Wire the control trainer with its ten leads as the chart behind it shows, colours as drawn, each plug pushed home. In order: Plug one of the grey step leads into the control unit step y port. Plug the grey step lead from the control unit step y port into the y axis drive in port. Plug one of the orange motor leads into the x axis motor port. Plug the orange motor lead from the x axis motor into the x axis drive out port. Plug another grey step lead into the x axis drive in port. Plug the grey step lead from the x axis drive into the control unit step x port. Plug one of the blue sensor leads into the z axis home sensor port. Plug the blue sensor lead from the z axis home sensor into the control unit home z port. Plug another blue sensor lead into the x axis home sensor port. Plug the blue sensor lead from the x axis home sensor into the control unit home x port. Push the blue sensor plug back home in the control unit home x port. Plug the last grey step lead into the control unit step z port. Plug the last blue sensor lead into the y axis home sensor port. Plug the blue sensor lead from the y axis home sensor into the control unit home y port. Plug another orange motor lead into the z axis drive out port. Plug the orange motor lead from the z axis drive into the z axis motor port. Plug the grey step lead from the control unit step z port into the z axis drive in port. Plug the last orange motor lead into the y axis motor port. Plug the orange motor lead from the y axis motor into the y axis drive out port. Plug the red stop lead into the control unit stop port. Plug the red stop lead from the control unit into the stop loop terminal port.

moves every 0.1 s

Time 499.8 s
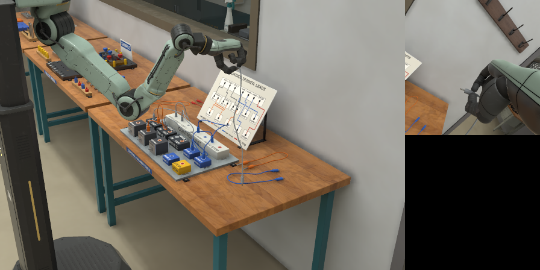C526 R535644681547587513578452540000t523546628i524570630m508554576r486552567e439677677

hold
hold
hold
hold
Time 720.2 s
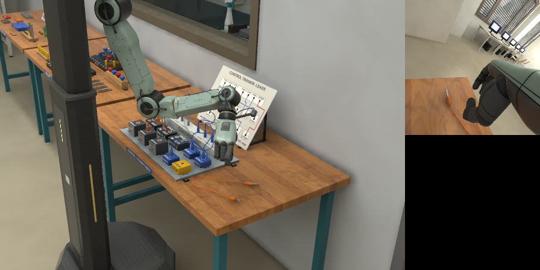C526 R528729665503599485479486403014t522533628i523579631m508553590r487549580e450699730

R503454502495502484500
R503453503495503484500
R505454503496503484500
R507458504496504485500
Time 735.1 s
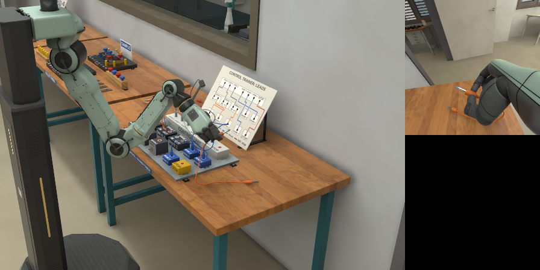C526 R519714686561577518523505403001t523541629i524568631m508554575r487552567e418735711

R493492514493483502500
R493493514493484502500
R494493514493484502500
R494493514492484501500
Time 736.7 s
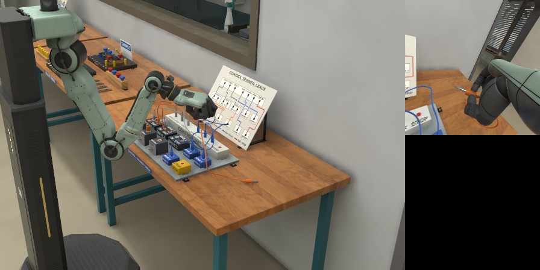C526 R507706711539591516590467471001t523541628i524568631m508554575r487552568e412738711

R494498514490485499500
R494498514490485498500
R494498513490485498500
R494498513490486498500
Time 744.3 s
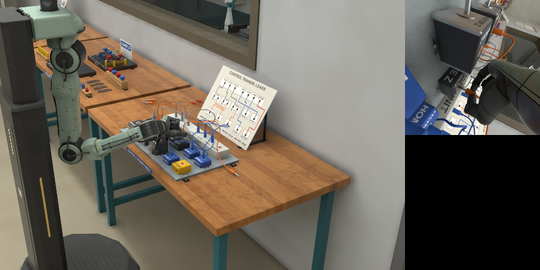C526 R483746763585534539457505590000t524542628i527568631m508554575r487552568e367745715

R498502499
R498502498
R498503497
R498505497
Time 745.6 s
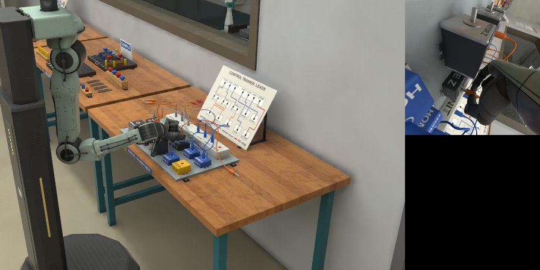C526 R482748762586534539457505590001t523542628i526569631m508554575r487552568e365745715

hold
R500499500t499500500i500501500
R500497500t500499500i500501500
R501494500t500495500i500505500m500500501r500500501
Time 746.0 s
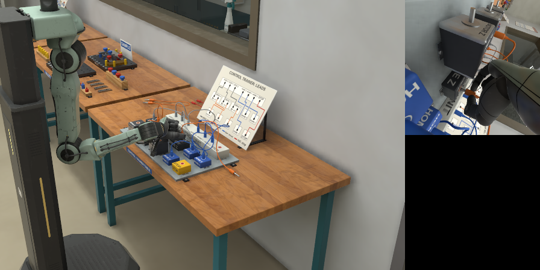C526 R482748762585534539457506590004t523539629i526571632m508554575r487552568e365745715

R502491500t499494500i499508499m500499506r500498505
R502491500t499496500i498505499m500499507r500497508
R502492500t499500500i498501499m500500507r500497508
Rt500502500m500500507r500499506
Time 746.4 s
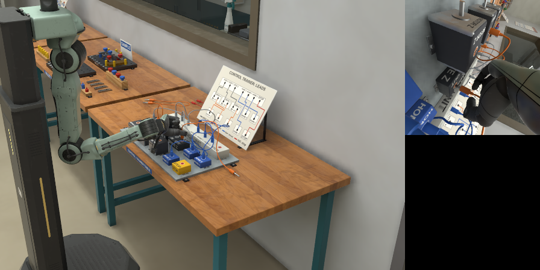C526 R483744762585534539457506590011t522535629i524577631m508553583r487548575e367745715

Rt500502500m500499506r500500504
Rm500499505
hold
Ri500498500
Rt500504500i500495500
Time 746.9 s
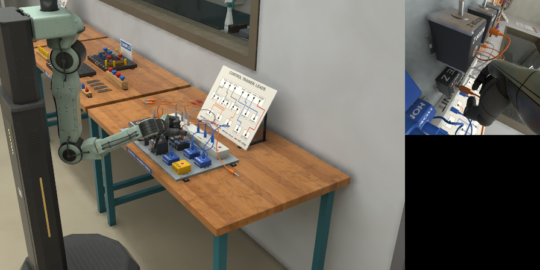C526 R483744762585534539457506590008t522537629i524576631m508552590r487548579e367745715

Ri500495500
Ri500495500
Rt500502500i501495500
Rt500502500i501495500
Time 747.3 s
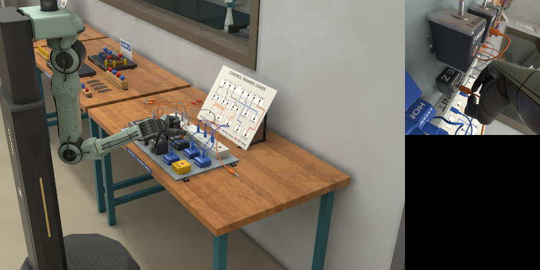C526 R483744762585534539457506590001t522541629i524569631m508552590r487548579e367745715

Rt500503500i501495500
Rt500504500i500495500
Rt500504500i500496500
Rt500503498i500496498
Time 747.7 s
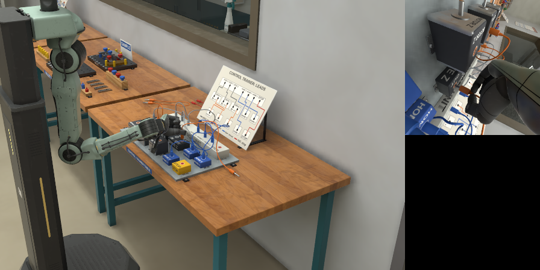C526 R483744762585534539457506590000t522543629i525565632m508552590r487548579e367745715

Rt501510495i502490494m500500497r500500497
Rt502517491i503484490m500499496r500500496
Rt503518490i504483489m500500496
R500501500m500500496r500500497
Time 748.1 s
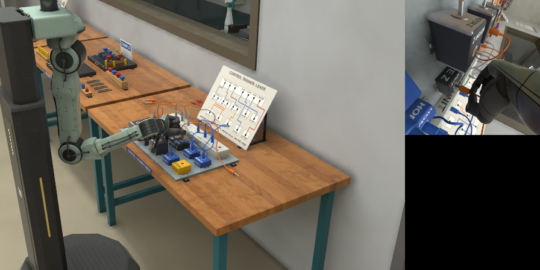C526 R483744762585534539457506590000t522545628i525563631m508552586r487548576e367745715

R500502500m500500496r500500497
R500504500m500500496r500500497
R500506500m500500496r500501497
R500507500m500500496r500501497
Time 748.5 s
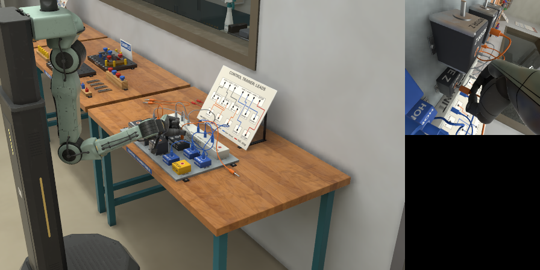C526 R483745762586534539457506590000t522545628i525563630m508552581r487549572e367745715

R500509500
R500510499m500501497r500501497
R500512499
R501511500
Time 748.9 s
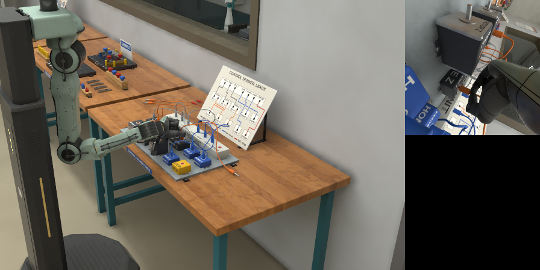C526 R482747762586534539457506590000t522546628i525564630m508553577r487550568e366745715

R500510500m500501499r500502499
R500510499
R499511499
R499513499
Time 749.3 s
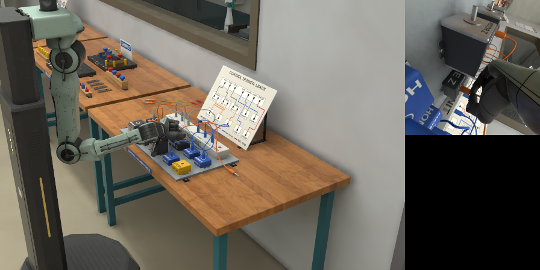C526 R482748762586533539457506590000t522546628i525564630m508554576r487552567e365745715

hold
hold
Rt503514492i503486491m500500501r500499501
Rt502504497i501498496m500500502r500498505
R500511499t501493500i499511499m500500507r500499506
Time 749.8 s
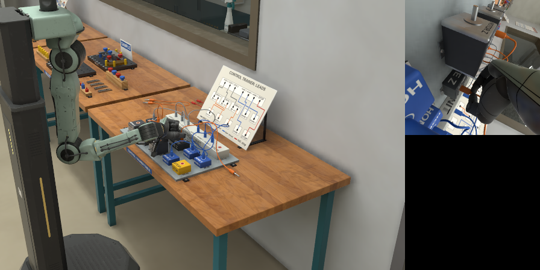C526 R483748762586533539457506590000t522545628i525565630m508554577r487550571e365745715

R499510499t501488502i498515500m500499508r500497509
R498507500t500486503i498515502r500498508
R497504502500499501500t500493501i498513503
R499497502i499504501m500500506
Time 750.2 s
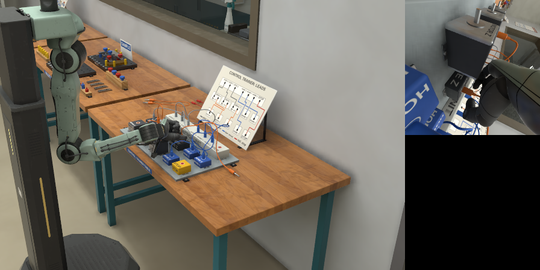C526 R482749762585534540456505590015t522533630i523582631m508553585r487548579e365745715

R498495499t500501499i500499500
R496495497
R493494497i500498500
R490493496
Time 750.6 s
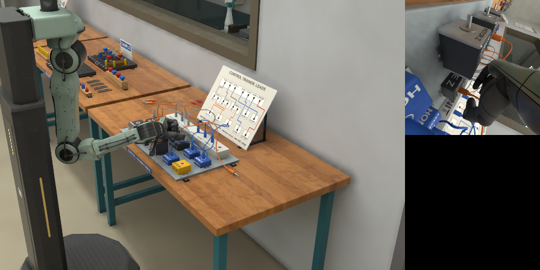C526 R480747761585534540456505590014t522533629i523580631m508553590r487548580e364745715

R487491495
R486486494
R487480493
R488473495
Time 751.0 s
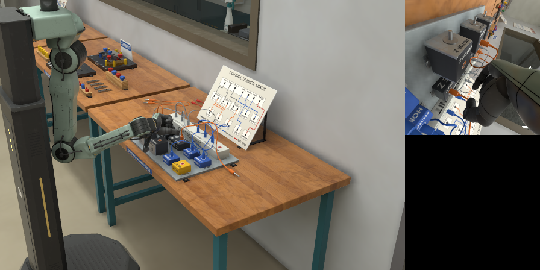C526 R474741758585534540456505590013t522533629i523579631m508553590r487548580e360744716

R491467496
R495463497
R498462499
R499466500
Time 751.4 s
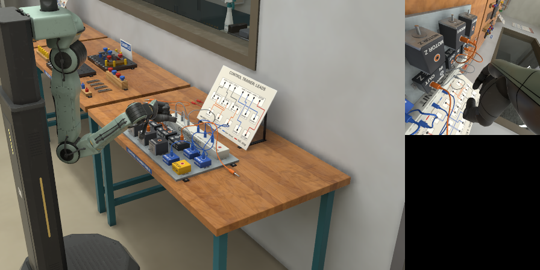C526 R471723757585534539456506590013t522533629i523579631m508553590r487548580e365745716

R500472500
R501480500
R501488500500500500500
R500495500
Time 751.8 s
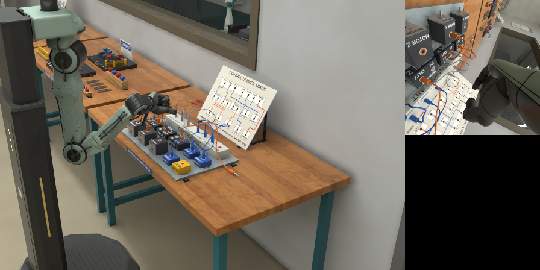C526 R471716757585535539456506590013t522533629i523579631m508553590r487548580e372745715

hold
hold
R500498500
R500493500e501494500
R500486500e500485500
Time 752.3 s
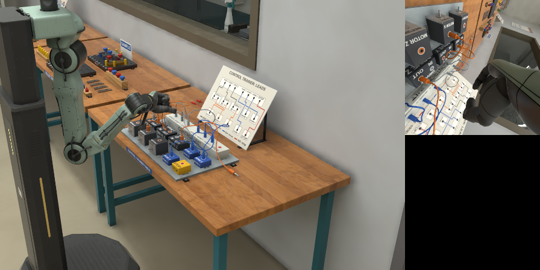C526 R471714757585534539456506590013t522533629i523579631m508553590r487548580e373744715

R500480500e500480500
R500475500e504479500
R500475500e504480500
R500479500e501480500
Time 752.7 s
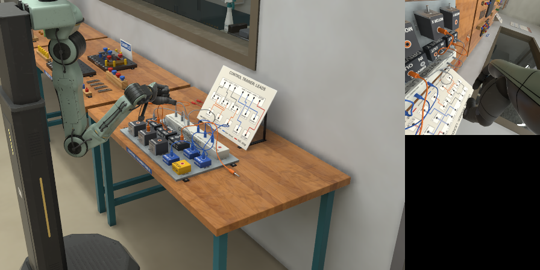C526 R471704757585534539456506590013t522533629i523579631m508553590r487548580e374735715

R500481501e499480500
R500481501e499480500
R500480500e500480500
R500480500e500480500
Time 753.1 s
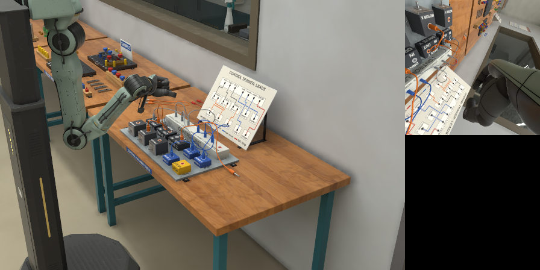C526 R471695757585534539456506590013t522533629i523579631m508553590r487548580e374727715

R500481500e499480500
R499480500e499480500
R499482500e497480500
R500488500e494481501
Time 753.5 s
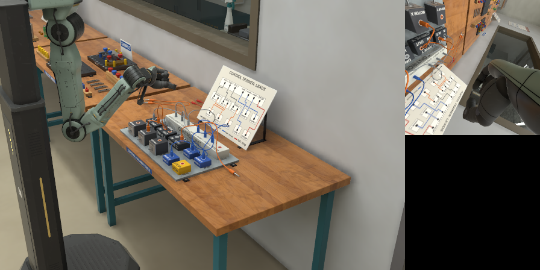C526 R471686757585534539456506590013t522533629i523579631m508553590r487548580e374718715

hold
hold
hold
hold
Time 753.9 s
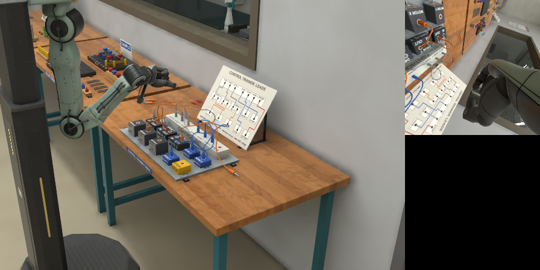C526 R471686757585534539456506590013t522533629i523579631m508553590r487548580e373715715

hold
B501500500
B509500500
B523500500
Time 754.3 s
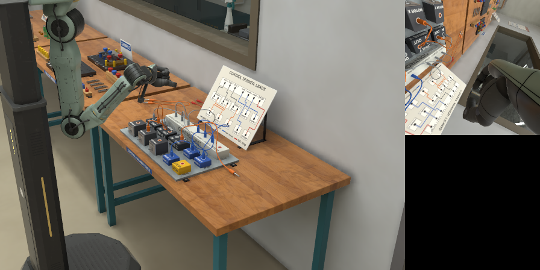C526 R473685758585534540456506590013t522533629i523579631m508553590r487548580e374715716

B536500500
B544500500
B547500500
B544500500
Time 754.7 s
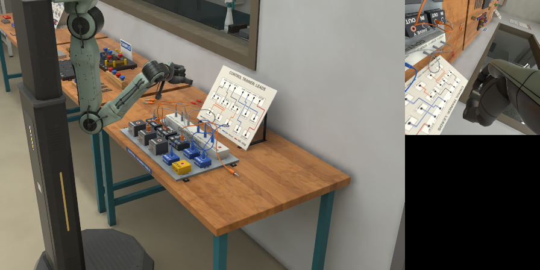C526 R490686769585535539456506590013t522533629i523579631m508553590r487548580e389715725

B535500501
B522500501
hold
hold
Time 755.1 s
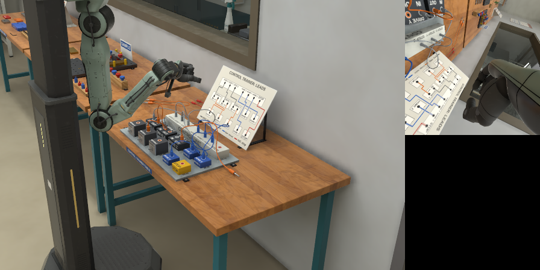C526 R497686774585535540456506590013t522533629i523579631m508553590r487548580e398715731

hold
hold
hold
hold
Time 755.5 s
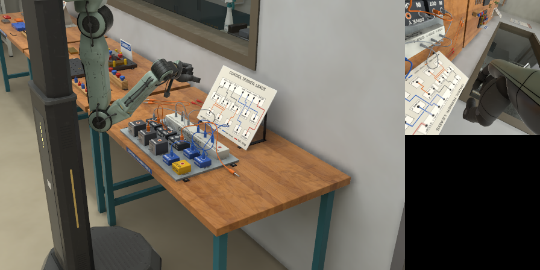C526 R497686773585535540456506590013t522533629i523579631m508553590r487548580e398715731

hold
hold
hold
hold
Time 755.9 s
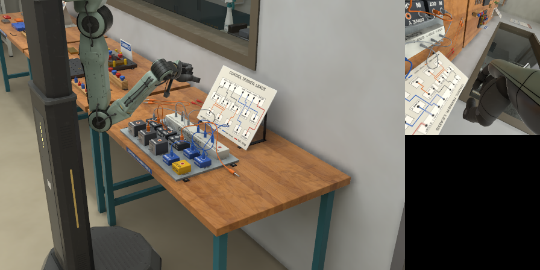C526 R496685773585534540456506590013t522533629i523579631m508553590r487548580e398715731

R500499500
R500494500e500494500
R500487500e500486500
R500484500e499482500
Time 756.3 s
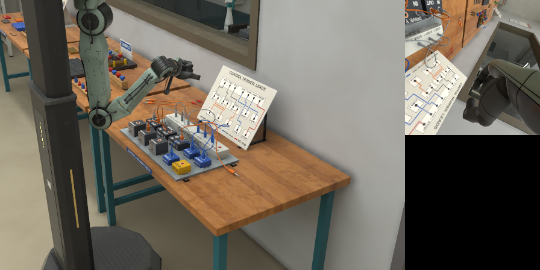C526 R496681773585534540456506590013t522533629i523579631m508553590r487548580e398712731

R500487500e499486500
R500494500e500493500
hold
hold
R500499500
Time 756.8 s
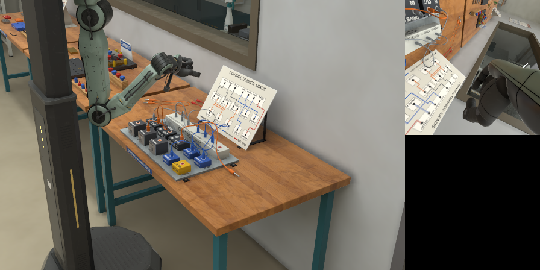C526 R496679773585534540456506590013t522533629i523579631m508553590r487548580e398709731

hold
hold
R501500499500501501500
R503500497500502503500
R506500496501504505500
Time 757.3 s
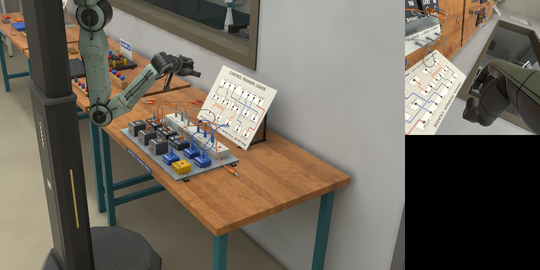C526 R497679772585537538458504591013t522533629i523579631m508553590r487548580e399709730

R508500495502506507500
R509500494502509510500
R511500493503510512500
R512500493504511513500
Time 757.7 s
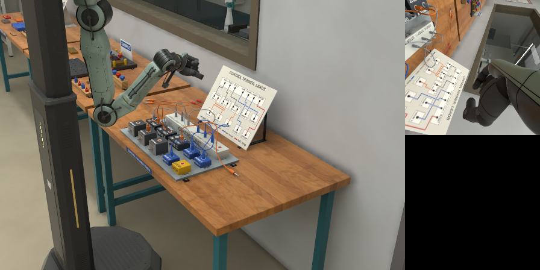C526 R502680769582549528471494595013t522533629i523579631m508553590r487548580e404709730

R513501493504511513500
R513501493504511513500
R513501493504512512500
R514501493504512512500
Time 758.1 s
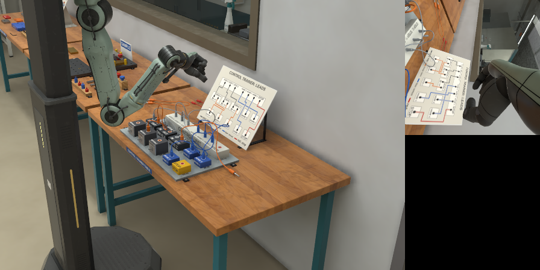C526 R507681766575563518490485598013t522533629i523579631m508553590r487548580e411708730

R514501493505512512500
R514501493505512512500
R513501493505512511500
R513501493506512511500
